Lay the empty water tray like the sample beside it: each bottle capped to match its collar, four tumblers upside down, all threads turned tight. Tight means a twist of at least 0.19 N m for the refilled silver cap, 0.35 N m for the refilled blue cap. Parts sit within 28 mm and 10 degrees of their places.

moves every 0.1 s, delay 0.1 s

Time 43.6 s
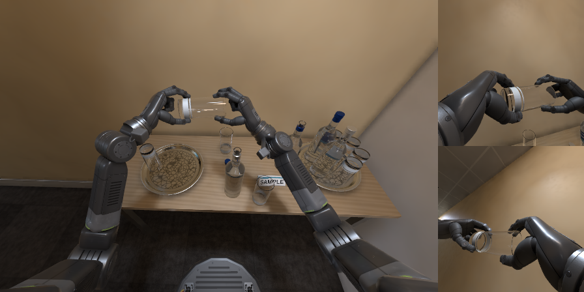C548 R497575361409515539499406534056t516512625i524584626m507584625r490543556l478542551e575620272 L471573359574544551507570429059t515493624i524420625m506417625r490460566l479461560e417624265 E500547

Lt503461492i499517497m499518495r500500497l501500497
R500498499500500501500 Lt504451485i498524495m499523493
Lt504453486i498524495r500500497l501499497
Lt504452485i498527494m500525493r500500497
Lt505452484l500500498
Lr500500497l500500498
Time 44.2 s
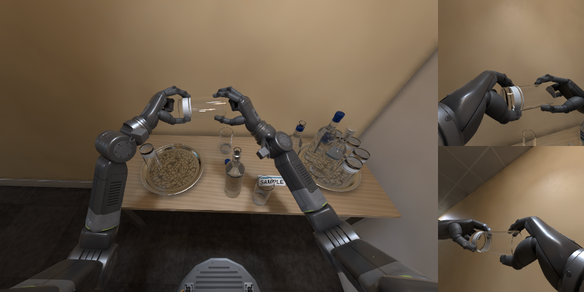C548 R497575361409514539500406534056t516512625i524584625m507584625r490543556l478542551e574620273 L471573359574544551506570429053t515488624i524421625m506420625r490460562l479460556e417624265 E500547

R501499498t503538490i498483498m499480495
Rt501513499i499494500m500493499 Lr500499497l500499498
R500499499t500499500i500501500m500501500
Rt500499500
Rt500499500i500502500m500502500 Lr500499498l500499498
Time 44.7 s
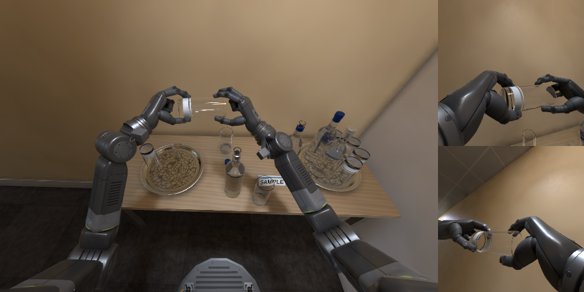C548 R497575361409514539500406534059t516510625i524584626m506584625r490543556l478542551e574620272 L471574359574544551506570429053t515489624i525421625m507420625r490459558l478460553e417624265 E500547

Rt500499500i500503500m500502500
Rt500496499i500506500m500506500r500499501l500499501
Rt500489499i500510500m500510500r500500503l500500503 Lr500498499
Rt500484499i500514500m500514500r500499504l500499504
Ri500513499m500513500r500497505
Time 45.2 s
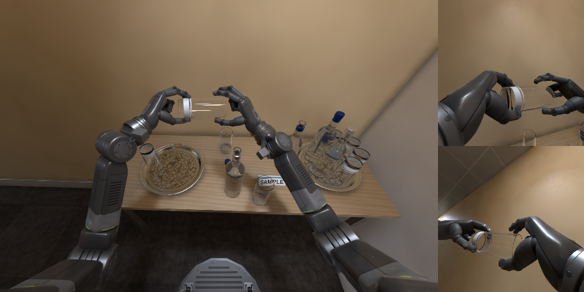C548 R497575361409514539500406534078t516501624i524594626m506593625r490542558l478541553e574620272 L471574359574544551506570429053t514489624i525421625m507420625r490458556l478459551e417624265 E500547

Rt500494500i500506499m500507500r500498506l501497504
Rt500500501i499500500m500501500l501498503
Ri500497501m500497500r500501503l501499503 Lt507451484i496526494
Ri500497500r500500502
Rm500499500
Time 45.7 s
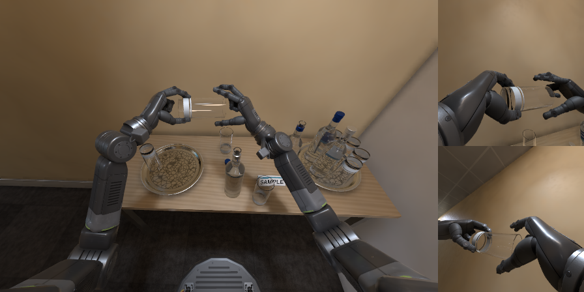C548 R497575361409514539500406534094t515492624i524602626m506601625r490540565l479539558e574620272 L471574359574545551506570429053t514489624i524421625m507420625r490457556l478459551e417624265 E500547

Rl500500501
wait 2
R501499499
R506499499
R513499500500500499500e511497500
R522499501501500498500e518494499 L497499498500500500500
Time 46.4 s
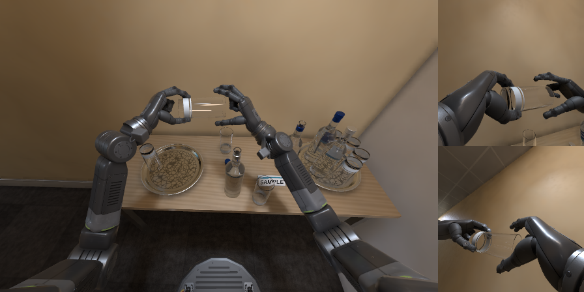C548 R498575361409514539500406534092t515493625i524600625m506600625r490540566l478539560e574620272 L471574359574544551506570429053t514489624i523421625m507420625r490457556l478459551e417624265 E500547

R527500501502499496500 L493499497500500502500
R524502499502499491500 L486503496500500506500t507451483m499524492
R517503496503499486500 L482508495499501510500
R512503495504499482500 L480512495499501514500
R509503494504499481500 L482514495499501516500
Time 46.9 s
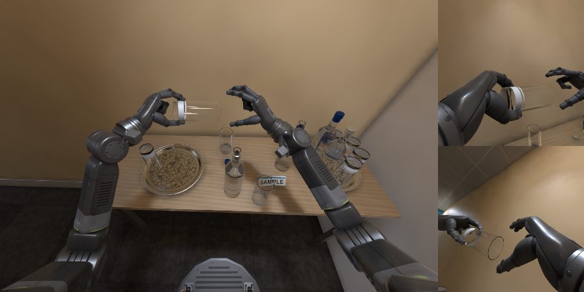C548 R509577361411525539487406531092t515493625i524600625m506600625r490540566l478539560e587614272 L466576358570551550500570429053t516489624i523421625m506420625r490457556l478459551e409622263 E500547

R509504494504499482500 L483516495498501518500
R510504494505499482500 L484516494498501518500
R510504494505499481500e529468505 L484515494498501518500
R509504494504499481500 L484516495498501519500
R509504495504499482500 L484516495499501518500
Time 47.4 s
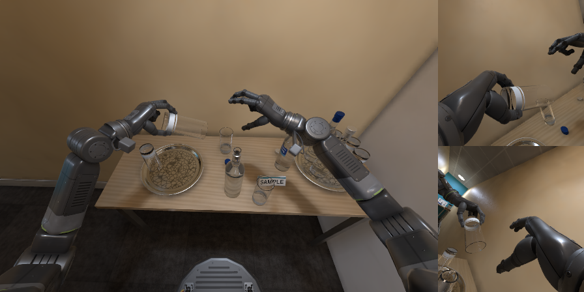C548 R515581359424551541455414523092t515493625i524600625m506600625r490540566l478539560e604599274 L456586355550573547476564427053t517489624i523421625m506421625r490457556l478459551e395614261 E500547

R508504494504499482500 L484516495499501518500
R508506495504499481500 L484517495498501518500t503451483e486489497
R508508496504499481500 L484519496498501519500
R508510497504499482500 L485522498498501518500
R508511497505499482500 L485524499498501518500
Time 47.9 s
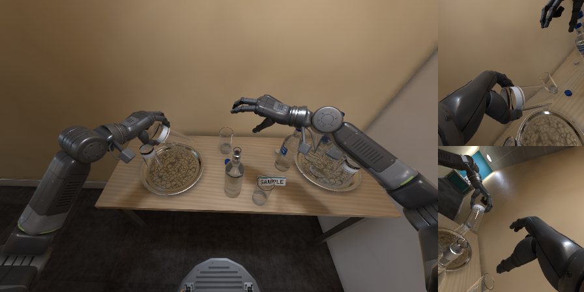C548 R520585357445571544428433517092t515493625i524600625m506600625r490540566l478539560e613585276 L446597353523587544455550426053t516489624i523421625m506420625r490457556l478459551e386608260 E500547

R508512498505499481500 L485525499498501518500
R508513498504499481500 L484525499499502518500
R508514498504500481500 L484526499498502518500
R508514497504499481500 L484526498498501519500
R508513497504499482500 L485526499499501519500
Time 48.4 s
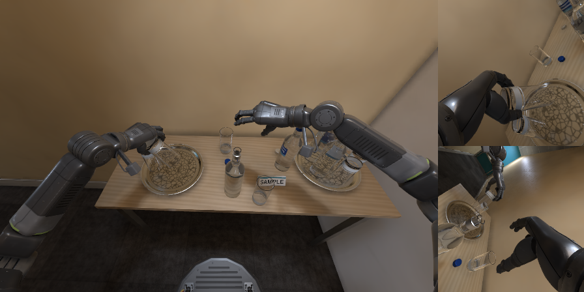C548 R525593356471582550409461512092t515493625i524600625m506600625r490540566l478539560e615577278 L437612353494591541439529426053t516489624i523421625m506420625r490457556l478459551e382604258 E500547

R508513498504499482500e499490506 L486526499499501518500
R507514498504499482500 L485526499498501518500t503451484
R506513498504499483500 L486524499498501516500
R505509498503500488500 L490517499499501512500
R504505499502500492500 L494510499500500508500
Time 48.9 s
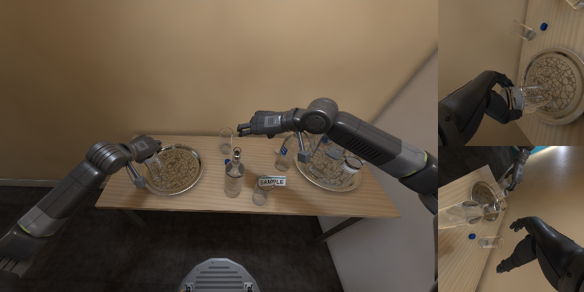C548 R530601356498583555401493508092t515493625i524600625m506600625r490540566l478539560e614573281 L427626353465585539432505427053t516489624i523421625m506420625r490457556l478459551e381603258 E500547

L498503499500500504500
hold
hold
Lt502451484
hold
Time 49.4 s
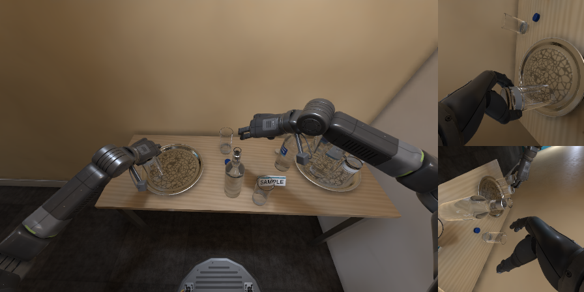C548 R531603356504582557400500508092t515493625i524600625m506600625r490540566l478539560e614573282 L425629353459582539431500427053t516489624i523421625m506420625r490457556l478459551e381604258 E500547

hold
hold
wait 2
L500501499500500501500
L500506499
L501515499499500501500
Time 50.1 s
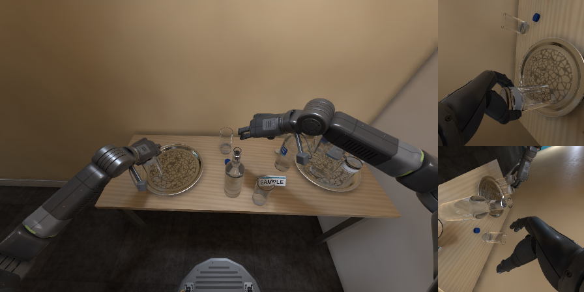C548 R531603356504582557400499508092t515493625i524600625m506600625r490540566l478539560e614573282 L425630353458582539431500427053t514489624i523421625m506420625r490457556l478459551e381604258 E500547

L501521499
L501522499
L500518499
L500510499
L501504499
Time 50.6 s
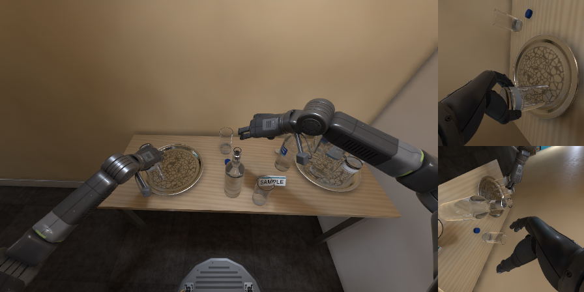C548 R531603356504582557400499508092t515493625i524600625m506600625r490540566l478539560e614573282 L425640353458582538432498427053t514489624i523421625m506420625r490457556l478459551e384607256 E500547

L501501499
hold
hold
hold
R504502494 Lt501474495i499514498m500513497
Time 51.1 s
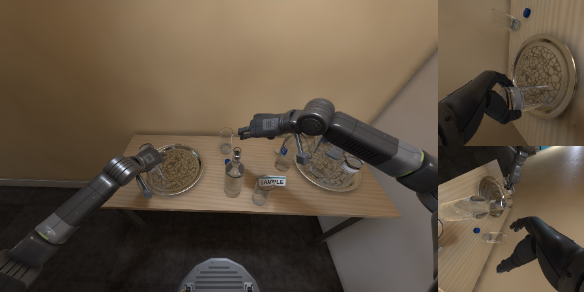C548 R531603356504582557400499508092t515493625i524600625m506600625r490540566l478539560e614573282 L425642353458582538431498427053t514489624i523421625m506420625r490457556l478459551e384607255 E500547

R509505489500501500500 Lt501500500i500501500m500501500
R517509482499503500500 Lt500501500i500499500m500499500
R523514475498504500500 Lt500501500i500498500m500498500
R524519471498504500500 Lt499500500i500498500m500498500
R519522470499504500500 Lt499501500i500497500m500497500
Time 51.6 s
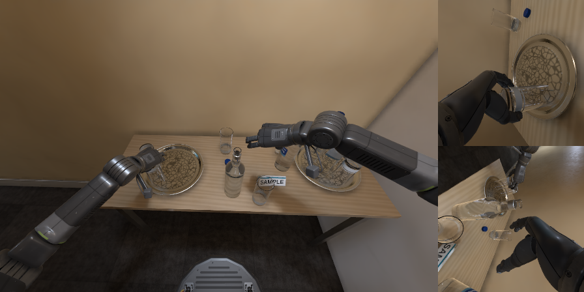C548 R539608347507583555401500513092t515493625i524600625m506600625r490540566l478539560e620573274 L425642353458582538431499427059t515492624i523419626m506418625r490457556l478459551e384607255 E500547

R510526470499504500500 L500497499t500507499i500492500m500492500r500502504l500501503
R501530470498504500500 L500494499t500509500i500487500m500487500r500501504
R496531471498504500500 L499486500t500510500i500486500m500486500r500502507l501502506
R495530473499504500500 L499478500t500506500i500492500m500492500
R495522480499502500500 L500472500t500502500i500498500m500498500r500500503l500500503
